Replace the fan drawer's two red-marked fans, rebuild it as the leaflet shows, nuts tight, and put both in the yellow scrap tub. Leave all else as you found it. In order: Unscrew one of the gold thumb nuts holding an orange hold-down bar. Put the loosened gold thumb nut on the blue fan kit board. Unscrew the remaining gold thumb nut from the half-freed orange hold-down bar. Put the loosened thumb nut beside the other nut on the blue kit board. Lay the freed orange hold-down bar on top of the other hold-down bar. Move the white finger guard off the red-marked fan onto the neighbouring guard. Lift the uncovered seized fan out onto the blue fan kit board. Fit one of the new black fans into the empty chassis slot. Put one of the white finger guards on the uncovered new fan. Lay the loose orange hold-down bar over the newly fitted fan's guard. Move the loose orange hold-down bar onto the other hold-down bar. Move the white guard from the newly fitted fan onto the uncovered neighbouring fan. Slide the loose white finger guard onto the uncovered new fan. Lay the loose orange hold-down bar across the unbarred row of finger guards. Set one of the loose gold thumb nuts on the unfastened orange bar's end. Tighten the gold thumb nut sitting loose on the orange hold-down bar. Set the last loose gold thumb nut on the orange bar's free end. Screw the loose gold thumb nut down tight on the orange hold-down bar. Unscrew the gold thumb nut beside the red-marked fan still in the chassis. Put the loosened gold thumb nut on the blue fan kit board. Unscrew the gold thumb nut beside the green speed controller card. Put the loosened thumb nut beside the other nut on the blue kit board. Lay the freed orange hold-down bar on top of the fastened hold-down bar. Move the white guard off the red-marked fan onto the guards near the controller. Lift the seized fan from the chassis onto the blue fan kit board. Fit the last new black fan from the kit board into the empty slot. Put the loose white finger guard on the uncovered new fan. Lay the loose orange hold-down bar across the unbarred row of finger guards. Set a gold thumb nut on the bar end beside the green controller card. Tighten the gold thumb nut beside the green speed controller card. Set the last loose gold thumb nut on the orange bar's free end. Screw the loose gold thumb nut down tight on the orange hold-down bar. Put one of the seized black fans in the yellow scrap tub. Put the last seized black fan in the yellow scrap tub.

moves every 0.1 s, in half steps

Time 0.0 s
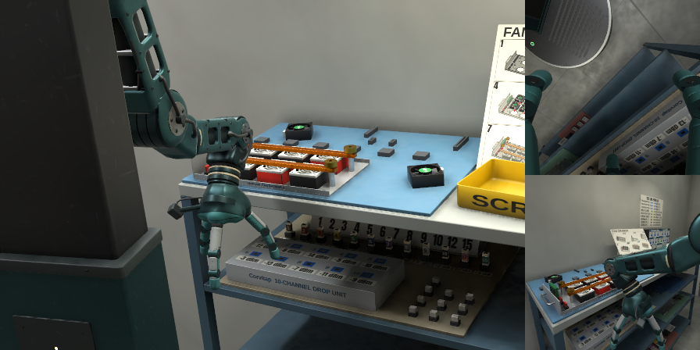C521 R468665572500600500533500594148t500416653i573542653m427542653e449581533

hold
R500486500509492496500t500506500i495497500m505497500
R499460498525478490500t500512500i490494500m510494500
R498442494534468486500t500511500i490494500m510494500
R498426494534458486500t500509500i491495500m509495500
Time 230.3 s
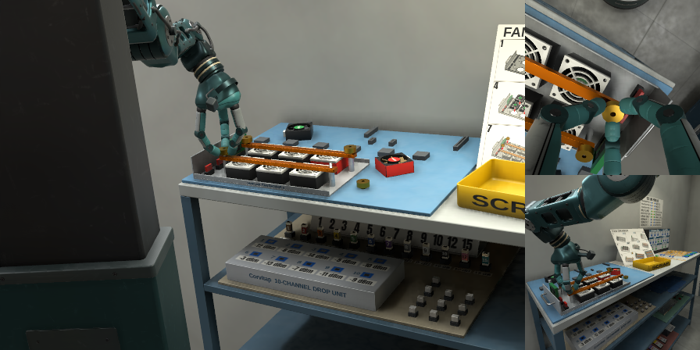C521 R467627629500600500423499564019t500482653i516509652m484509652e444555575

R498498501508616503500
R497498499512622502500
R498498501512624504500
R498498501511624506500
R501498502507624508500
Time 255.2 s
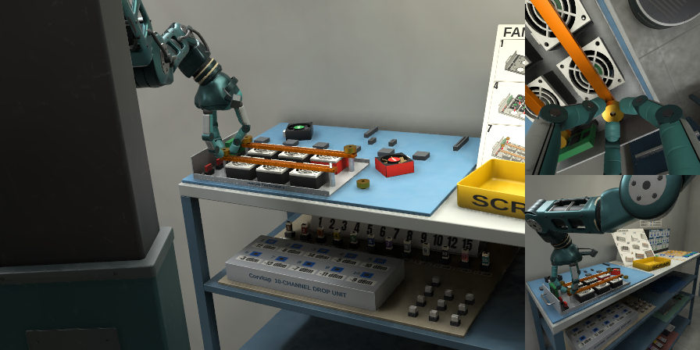C521 R467628629500600500401500516019t500482652i516509652m484509652e442564565

R498500501500614500500
R498500501501610502500
R498498501505612502500
R498498501510616503500
R500498500512618504500
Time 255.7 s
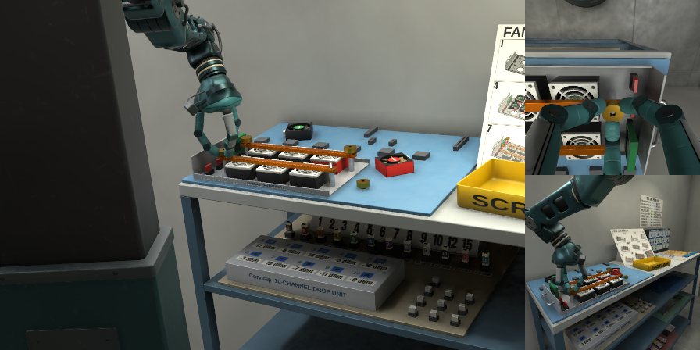C521 R467628629501600505463496593019t500482652i516509652m484509652e448544582

R498498501513618506500
R499498503509620507500
R499498503505618507500
R502498504499618509500t500511495i486492492m514492493
R502498506496618510500e535508486
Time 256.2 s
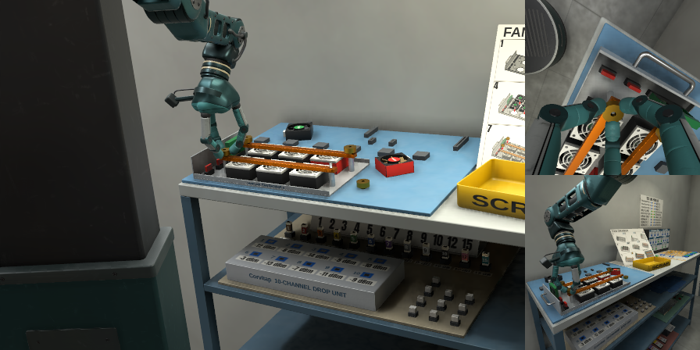C521 R467628629503600507564493577019t500482652i516509652m484509652e457541582

R502498506491618510500t500509496i489493494m511493495
R503498503489604509500t500511495i487492492m513492493
R502500499494562507500t500512494i487492492m516490491
R501500497499524503500t500513494i486491491m517490490
Ri486491492
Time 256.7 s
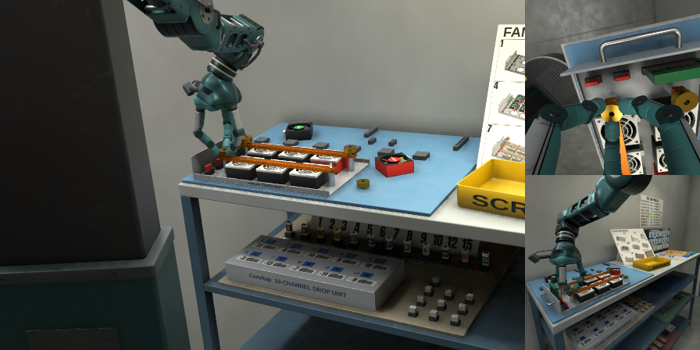C521 R467628629499600500596501528019t500482652i515509651m484509653e461547577

R499500498
hold
hold
R499500498500504500500t500516492i482489489m520488488
R499500498499514498500t500525485i472483479m530482477
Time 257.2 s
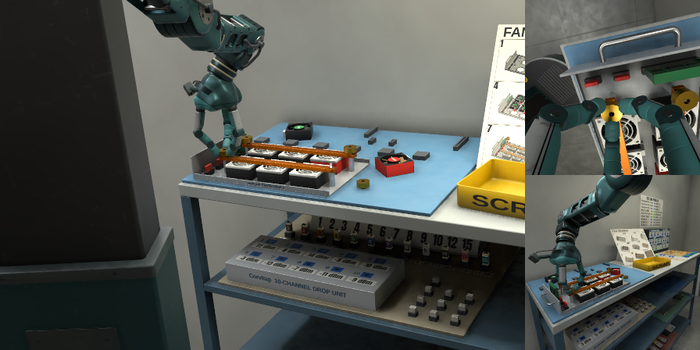C521 R467628629499600500597501526019t500482652i515509651m484509652e461547577

R500500500499544498500t500529482i467481474m535479472
R499500498500574500500i468481474
R499500498502596499500t500530481
R499500498499610498500
R497500499499618498500
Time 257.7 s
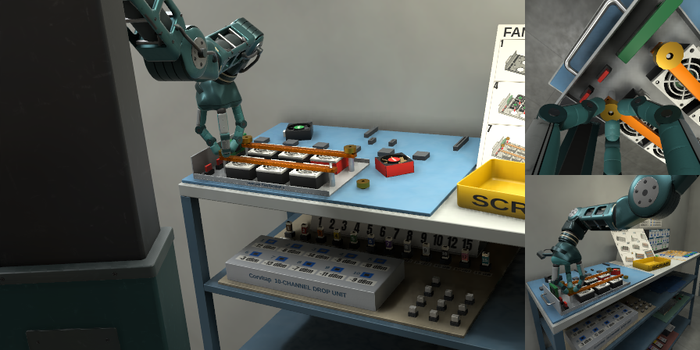C521 R468628629500600499593500462017t500481652i514508651m486508652e458563563

R498500501500622500500m532480473
R501500502501622497500i467480473m532480473
R506502500501624497500t500527483i465479472m531481474
R501502497500598500500i466479473m534479472
R498502496502552499500
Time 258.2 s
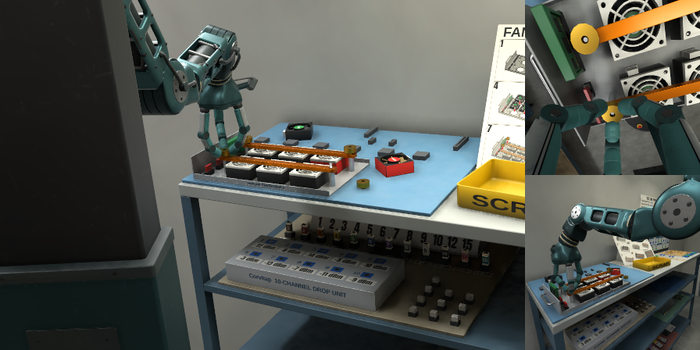C521 R468627629499600499518500402018t500484651i514508651m483510652e449573550

R497502499i468481474m536478471
hold
Rm533480473
Rt500516492i482489489m519489488
Rt500499500i499500500m501500500
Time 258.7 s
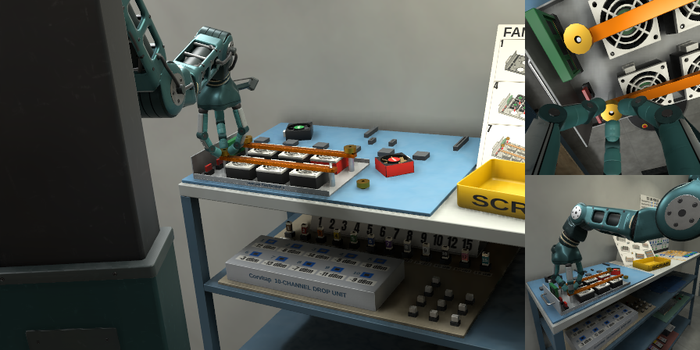C521 R467627629499600501511501401018t500482652i514508651m485509652e448574549

R499502503i501500500m499500500
R499502503t500499500i501501500m499501500
Rt500499500i501501500m499501500
Rt500497500i501501500m499501500
Rt500494500i505503500m495503500
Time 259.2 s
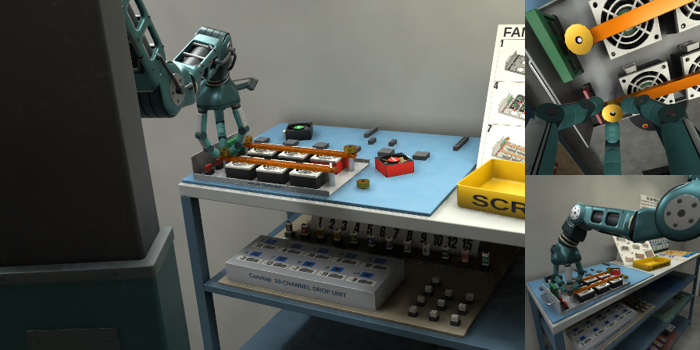C521 R467628629500600500511500401026t500478652i518510652m482511653e448574549

Ri506504500m494503499
Rm496502500
Ri503501500
R500490500
R500474500
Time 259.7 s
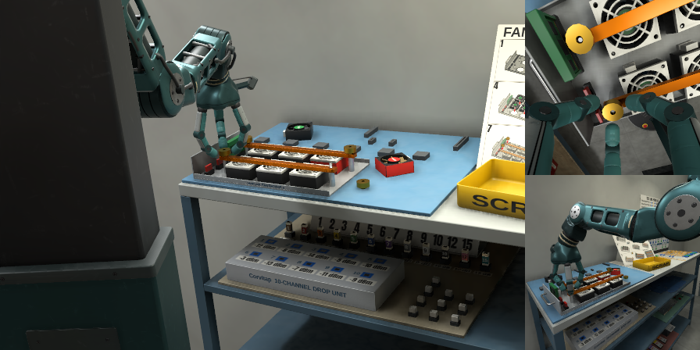C521 R467627629500600500511500401036t500474652i523513652m477513652e448574549

R506464498500492500500
R514462492498476501500i500500501
R523470487498458501500
R532482483500440500500
R539496480500430500500
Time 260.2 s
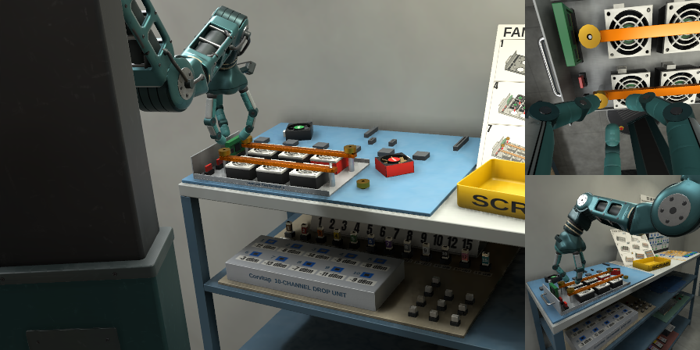C521 R472619626500600500544500410036t500474652i523513653m477513653e452572551

R541500479501426502500
R540500477501422502500
R540498477500422500500
R541498479500424500500
R541500479500424500500
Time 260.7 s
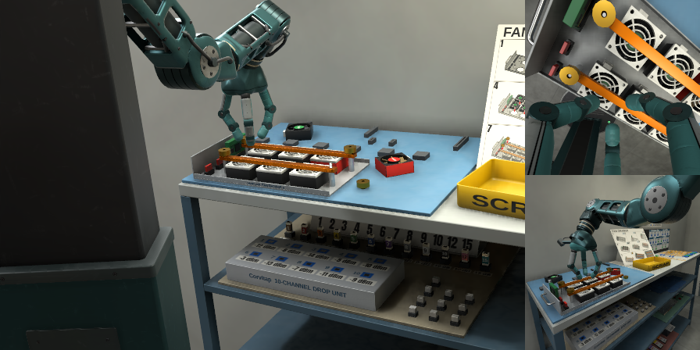C521 R482619621500600500588500453036t500474652i523513653m477513653e463565556

R539500478511424489500
R537500474532424472500
R536502470544426459500
R535502469544428450500
R534500473534428445500
